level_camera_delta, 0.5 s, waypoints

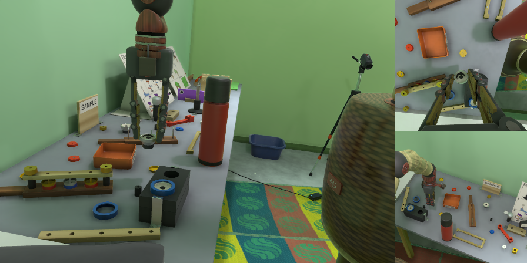R -92 222 641, 1 100 0, 100 -1 1, 38. Camera 350, 3 32 95, 100 -8 0

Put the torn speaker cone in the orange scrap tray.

R412505588501500501498
